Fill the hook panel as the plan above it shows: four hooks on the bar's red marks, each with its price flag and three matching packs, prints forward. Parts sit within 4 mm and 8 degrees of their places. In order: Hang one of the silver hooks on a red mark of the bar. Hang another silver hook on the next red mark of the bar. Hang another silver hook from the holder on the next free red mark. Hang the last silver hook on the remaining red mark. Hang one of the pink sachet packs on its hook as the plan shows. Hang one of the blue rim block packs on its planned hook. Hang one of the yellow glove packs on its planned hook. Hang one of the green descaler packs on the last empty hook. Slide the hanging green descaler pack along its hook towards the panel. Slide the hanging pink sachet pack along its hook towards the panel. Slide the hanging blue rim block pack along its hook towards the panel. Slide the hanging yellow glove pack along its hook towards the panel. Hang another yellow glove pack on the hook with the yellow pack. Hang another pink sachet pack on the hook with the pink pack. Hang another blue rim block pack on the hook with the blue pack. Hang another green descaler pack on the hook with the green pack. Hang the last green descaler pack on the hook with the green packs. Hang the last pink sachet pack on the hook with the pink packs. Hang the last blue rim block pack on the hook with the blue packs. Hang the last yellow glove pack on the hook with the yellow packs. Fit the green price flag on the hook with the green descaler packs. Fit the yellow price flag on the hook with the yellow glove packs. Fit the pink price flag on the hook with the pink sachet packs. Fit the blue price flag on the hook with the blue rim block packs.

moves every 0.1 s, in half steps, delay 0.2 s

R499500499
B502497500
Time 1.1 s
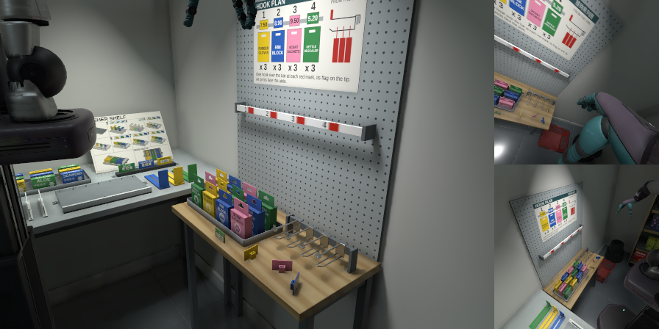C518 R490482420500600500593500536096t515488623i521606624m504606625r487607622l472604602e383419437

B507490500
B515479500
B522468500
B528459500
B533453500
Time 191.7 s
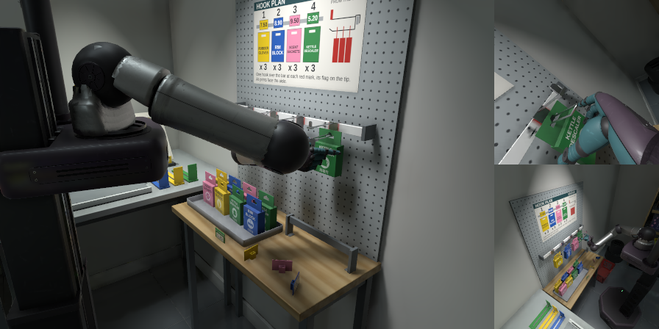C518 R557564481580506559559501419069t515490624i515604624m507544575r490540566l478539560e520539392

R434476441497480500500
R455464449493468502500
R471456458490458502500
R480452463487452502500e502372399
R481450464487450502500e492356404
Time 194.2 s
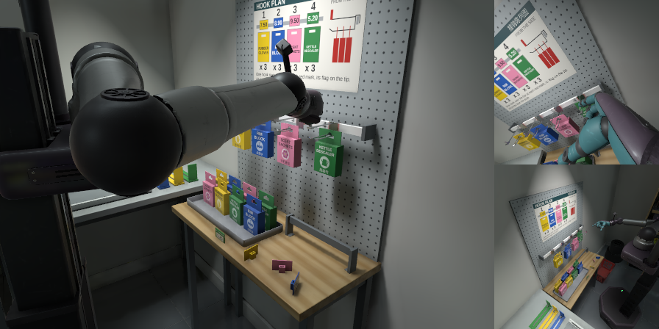C518 R532528453469535588594500533069t515490624i515604624m507544575r490540566l478539560e476518322

R474524517466518499500e520312510
R473532519466522496500e521308524
R471532520469522496500e524364530
R470534521467524495500
R473536524464528495500
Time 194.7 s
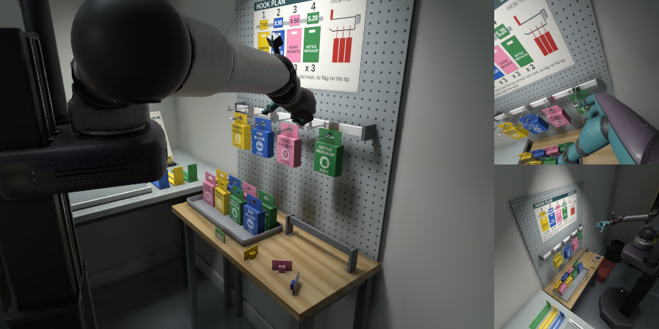C518 R528533455475555580596506526069t515490624i515604624m507544575r490540566l478539560e480491325

R477538525463532494500
R479538527461534492500
R476538527460536494500
R475540528460534494500
R472542528460534494500
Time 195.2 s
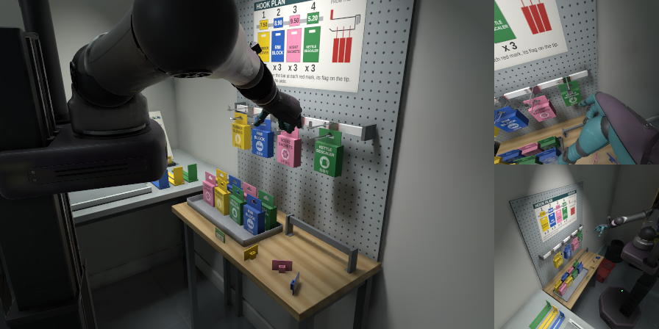C518 R524542459491574567600507505069t515490624i515604624m507544575r490540566l478539560e494490334

R475544528460534494500e610460653
R475542528464532492500e598468663
R476538530473532492500e584484661
R482532532489532488500e569508642
R488526535508530483500
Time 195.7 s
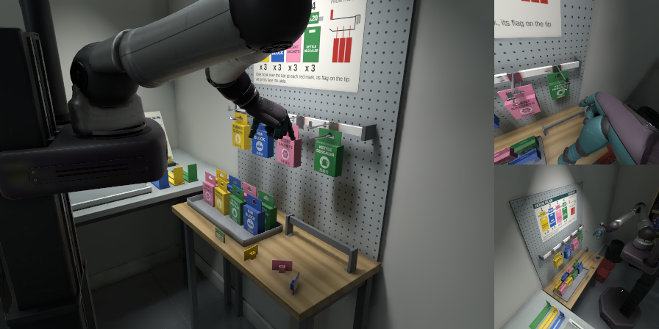C518 R520551464508588547598501482069t515490624i515604624m507544575r490540566l478539560e514484362

R492522539523528477500
R494520540531526474500
R495520541535526475500
R495520541537526474500
R495520541537528474500
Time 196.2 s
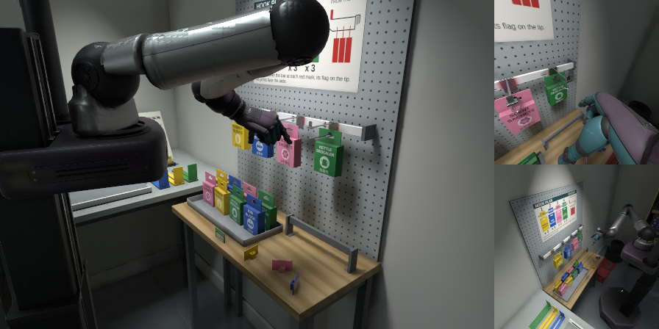C518 R519555471527581552593492464069t515490624i515604624m507544575r490540566l478539560e522489380

R495520541537528474500
R495520541537528474500
R497522543537526474500
R495524544537526474500
R495522544537526474500e462424692
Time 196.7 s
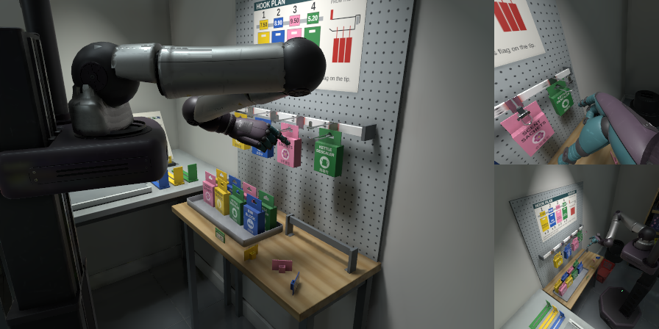C518 R520558480550560563583489445069t515490624i515604624m507544575r490540566l478539560e526503399

R497520543537526474500e436378722
R500514545538528472500e414386719
R501512544538530472500e403434689
R502514542538530472500e405470660
R504514544537528474500e407494634
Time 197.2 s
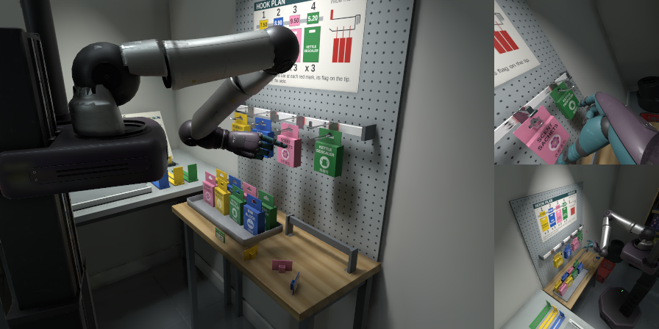C518 R520562489569533564570491429069t515490624i515604624m507544575r490540566l478539560e519494434

R507516546535526475500e418510609
R526514552527520481500e427504585
R546508557519514488500e437492564
R561502555e449482545
R562498550e455478535
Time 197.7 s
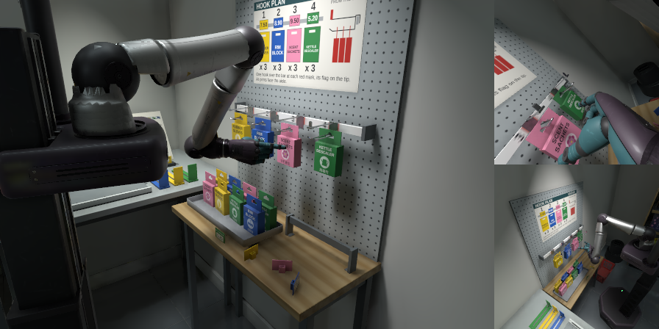C518 R524565500583505555555499417069t515490624i515604624m507544575r490540566l478539560e499492462

R556498542e462480528
R547496534e471486520
R531496522e485494511
hold
hold
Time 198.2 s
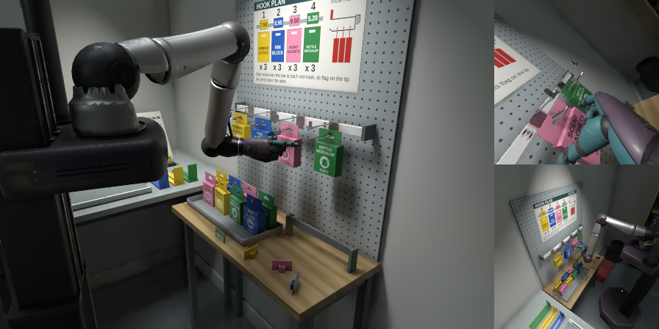C518 R534564508584503554554500416069t515490624i515604624m507544575r490540566l478539560e493489467

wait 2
Rt500510501i500493501
Rt500512501
R500498497t500505500i500493500
hold
Rt500501500i500495501m500500499r500500499l500500499
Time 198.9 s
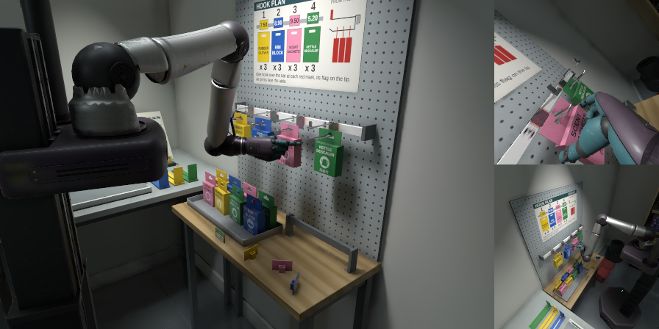C518 R536564510584503554554500416057t515499625i515598625m507544575r490540566l478539560e492488468

Rt500507501i500492502m500500497r500500497l501500498
Rt500510502i500491502l501501497
Rt500511501i500490501m500500497r500500497
Ri500490501m500500497r500500497l501500497
Rm500500497r500500497l501500498
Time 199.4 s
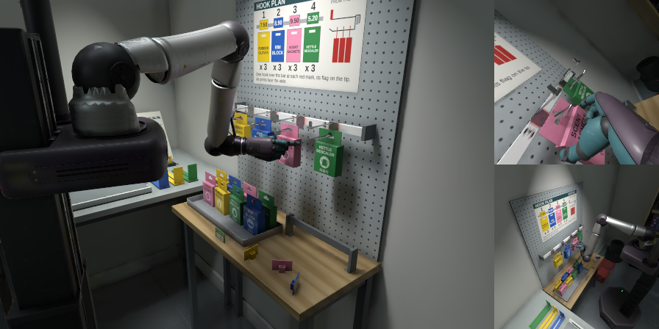C518 R536564510584503554554500416056t515498625i515594626m507544572r490540564l479539558e492488468

Rm500500497r500500497l500500498
Rm500500497r500500497l500500498
hold
R500496497m500500497r500501497l500501498
R503494500500496500500
R510492504m500500497l500501498
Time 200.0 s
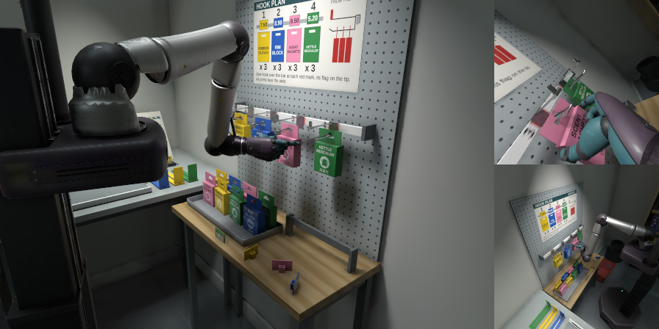C518 R536564510584503554554500416055t515499625i515594626m507544566r490540559l479540553e492488468

R520492510500496500500
R528492517t501511501m500501498r499501499l500501499
R532494521
R529498518
R519502512r500501499
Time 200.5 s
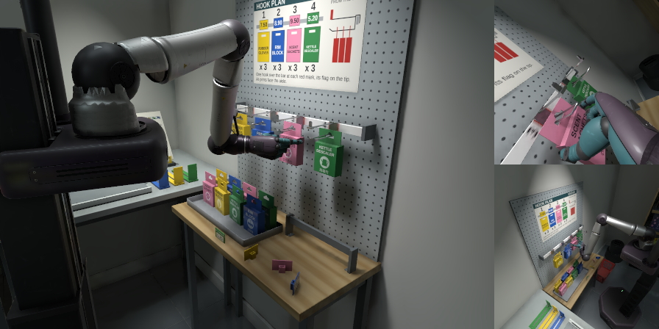C518 R539563512583503555556500417056t515499625i515594626m507545563r490542557l478541551e493488467

R512504505
R504504501
hold
hold
hold
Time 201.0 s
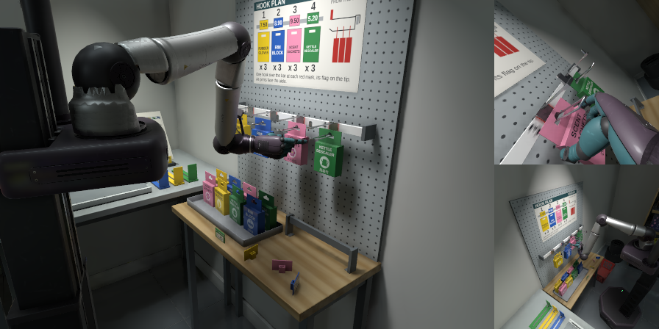C518 R543564514583503556556500417056t515499625i515594626m507545563r490543556l478541551e493489467

Rt500506501i500495501
Rt500501500i500499500
Rt500498500i500502500
Rt500496500i500504500
Rt500493500i500508499m500499502r500499502l500500502
Rt500491498i500509498m500499506r500499504
Rl501498505
Rt500497499m500500506r500499506l500499503
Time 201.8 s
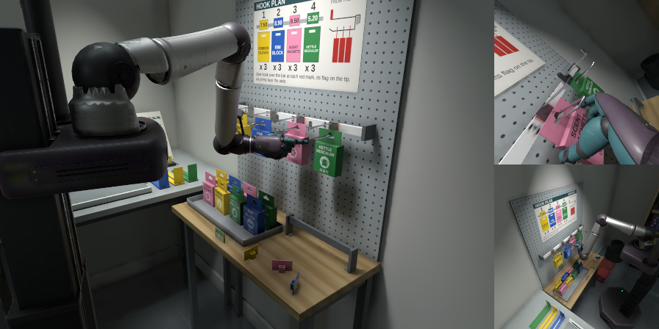C518 R543564514583504556556500417066t515492624i515601625m507545564r490542557l478541552e493489467

Rm500500506l501497504
R491496492t500502501i501498501r500499505
R473496479r500500502l501499503
R453496466i500498501r500500502
R433498458m500500501
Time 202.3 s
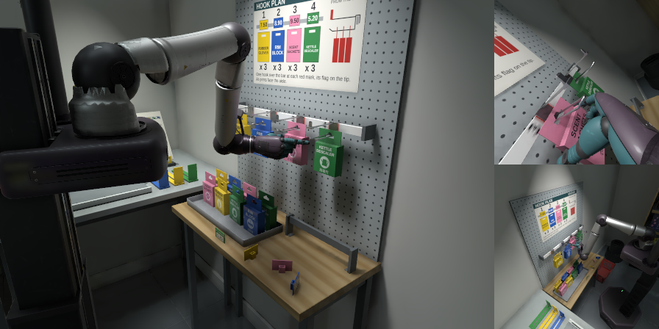C518 R542564514583504556556500417072t515488623i515605624m507544573r490540564l479538557e493489467

R413498468500498500500l500501501e473488519
R395500494e433488545
R383500529503496500500e392486567
R380500562503496500500e374494572
R393498587503496500500e389512561
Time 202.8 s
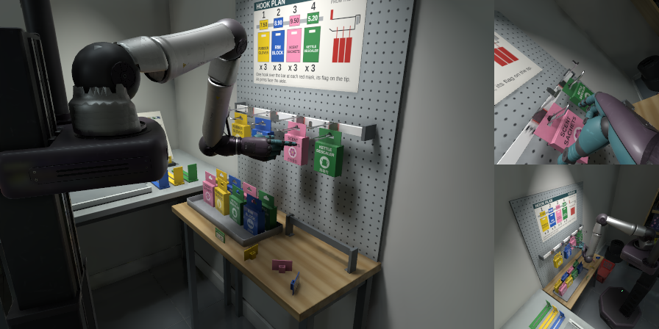C518 R530564509583504556556500417069t515490624i515603625m507544574r490540566l479539559e489487470

R415498601501496499500e413526546
R447500601501496499500
R486498587
R515498570
R531496552
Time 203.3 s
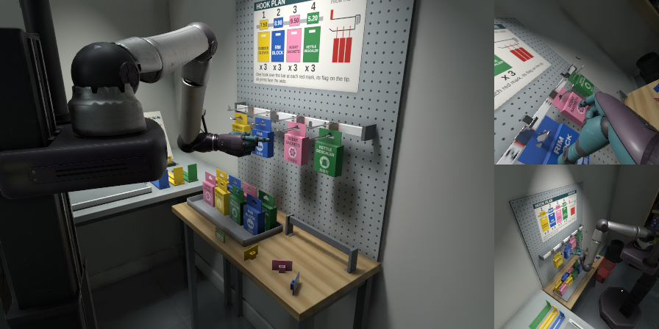C518 R510564527581503559559500419069t515490624i515603625m507544574r490540566l479539560e468490482

R533498535
hold
R512496508
hold
hold
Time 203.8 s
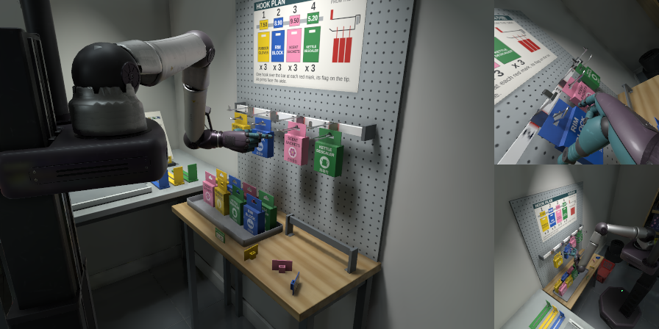C518 R515564536581502559559500419069t515490624i515603625m507544574r490540566l479539560e468493482

hold
hold
Rt500512501i500493501
hold
Rt500505500i500494500
Rt500498500i500499500
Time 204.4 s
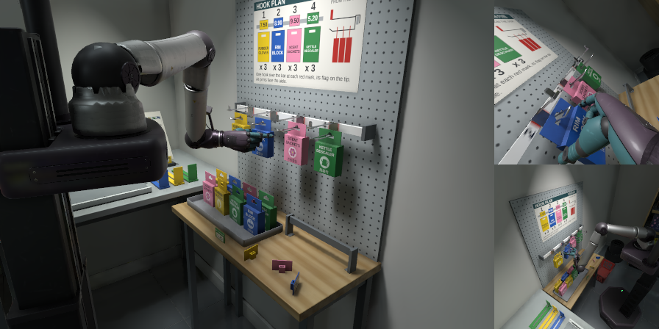C518 R515564537580502559559500420061t515496625i515599625m507544574r490540566l479539560e468493482

Rt500502501i500495501m500500499r500500499l500500499
Rt500508501i500491502m500500497r500500497l500500497
Rt500512501i501489502l501500497
Rm500500497r500500497
Rm500500497r500500497l501501498
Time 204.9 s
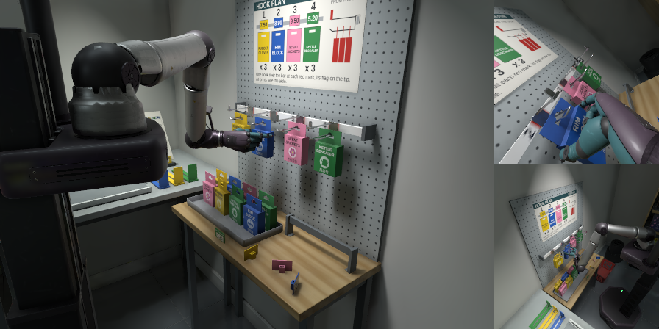C518 R515564537580502559559500420056t515498625i515595626m507544572r490540564l479539557e468493482

Ri500490501m500500497l501500498
Rm500500497r500500497l500500498
Rm500500497r500500497l500500498
hold
R499496499500502500500m500500497r500501497l500501498
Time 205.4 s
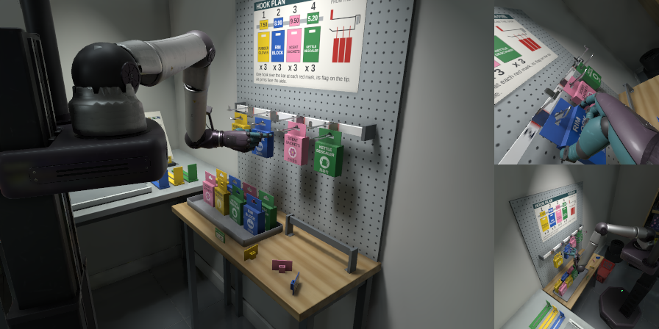C518 R515564537580502559559500420056t515499625i515595626m507544568r490540560l479540555e468493482

R500494503500508500500
R506492508500512500500t501510501m500500497l500501498
R518492516
R528494520m500501498r499501499l500501499
R534496522
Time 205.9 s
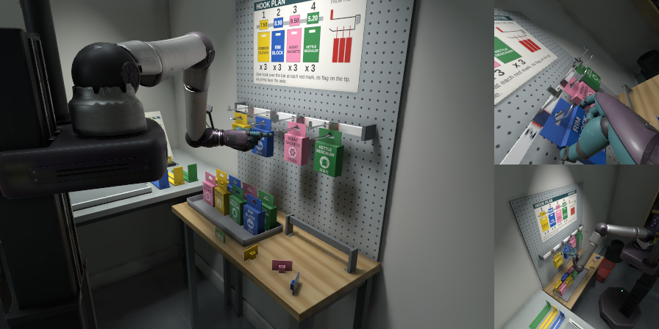C518 R516563538583503556556500417056t515498625i515594626m507544564r490541557l478541551e468494482

R531498520
R523502513
R513504506
hold
hold
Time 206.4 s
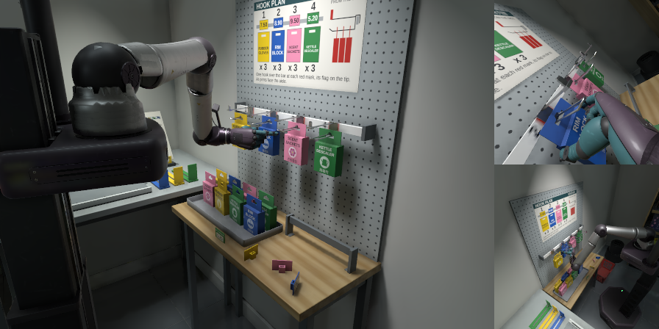C518 R521564542584503555555500416056t515498625i515594626m507545563r490542556l478542551e469497482

hold
Rt500508501i500493501r500501499
Rt500503500i500497500r500501500
Rt500499500i500501500r500499500
Rt500497500i500503500r500499500
Rt500496500i500505500
Rt500492499i500508499m500499505r500499502l500500502
Ri500507498m500498507r500499506l500499503
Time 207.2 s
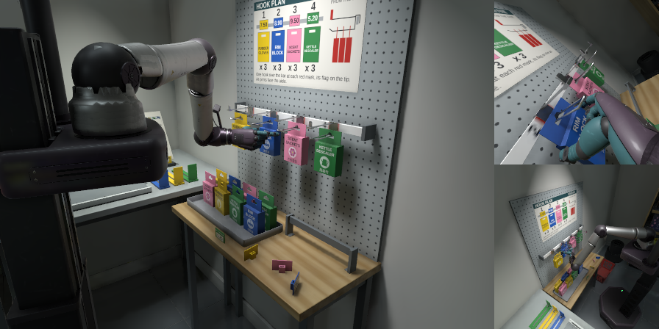C518 R522564542584503555555500416060t516496625i515597626m507545562r490541556l478542551e469498482

Rm500499508r500499505l501497504
Rt499498499m500500506l501498505
Rm500500505r500500502l500500503
Rr500500502l500500503
Rr500500502
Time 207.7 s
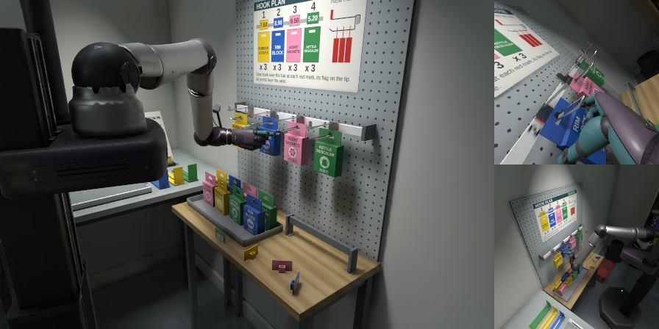C518 R522564542584503555555500416070t515489623i515603625m507544572r490540561l479539556e469498482

Rr500500502l501499502
Rr500500502
Rr500500502
Rl500500501
Rr500500501
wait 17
R484498485t500502501i500499500
R467498473
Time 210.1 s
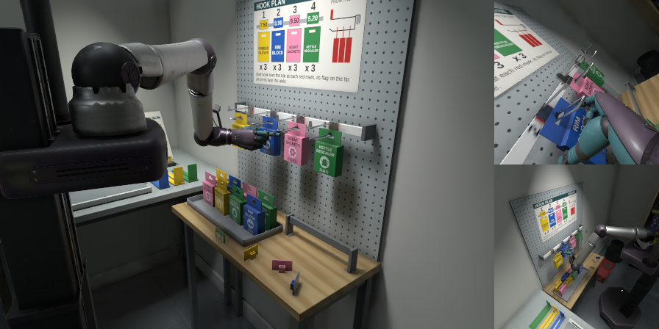C518 R522564542584503555555500416071t515488623i515604624m507543574r490540566l478539560e469498482

R447498463
R434498460i500503499
R416498473
R402498493
R392498524500502500500
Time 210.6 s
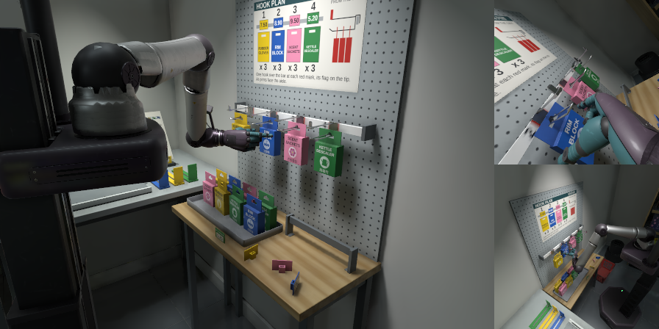C518 R512564537583503555555500417067t515490624i515600626m507543574r490540566l478539560e467494483

R391500553
R398498578
R410500591
R435498597499500501500
R461498594
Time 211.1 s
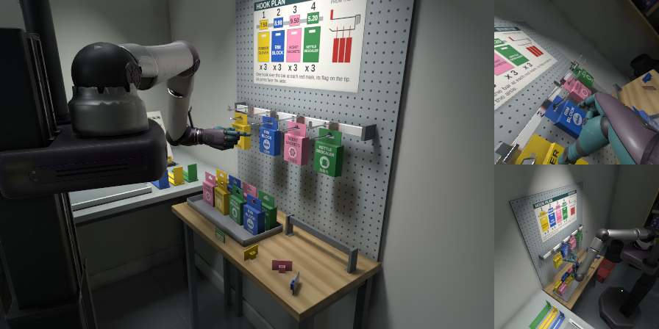C518 R492564547584503554554500416067t515490624i515600625m507543574r490540566l478539560e454501487

R496498577
R522498560
R535496542
R537496531
R527496518
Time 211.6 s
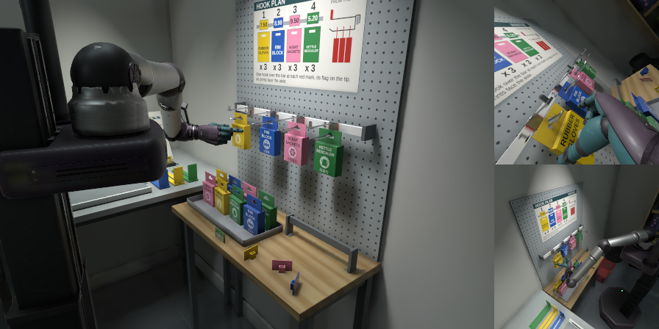C518 R490564562584504554554500416067t515490624i515600625m507543574r490540566l478539560e446513488

hold
hold
hold
hold
hold
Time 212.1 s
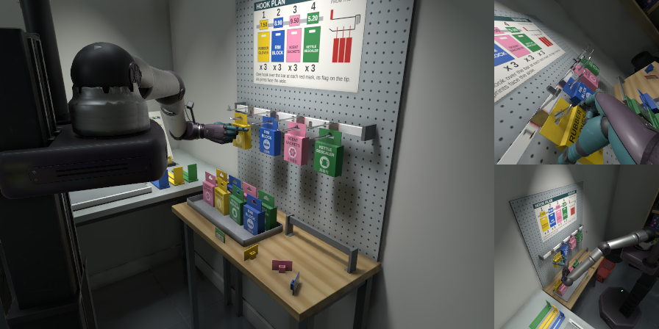C518 R494564565584504554554500416067t515490624i515600625m507543574r490540566l478539560e445519487

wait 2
Rt500511501i500492500
Rt500505502i500498501
Rt500502500i500501500
Rt500499500i500501500
Rt500505501i500493501m500500499r500500499l500500499
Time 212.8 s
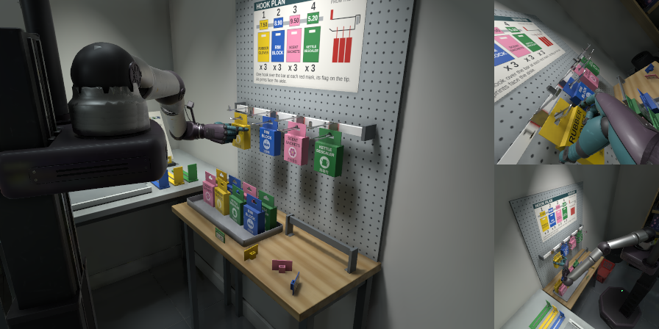C518 R494564565584504554554500416060t515496625i515598626m507543574r490540566l478539560e445519487

Rt500511502i500488502m500500497r500500497l501500497
hold
Ri500492501m500500497r500500497
Rm500500497r500500497l501501497
Rm500500497
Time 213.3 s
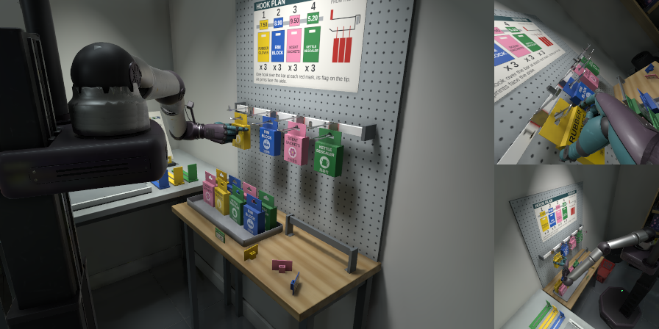C518 R494564565584504554554500416057t515498625i515595626m507543572r490540563l479539558e445519487

Rm500500497r500500497
Rm500500497r500501497l500500498
hold
Rm500500497r500501497l500500498
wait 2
Rm500501498r499501499l500501499
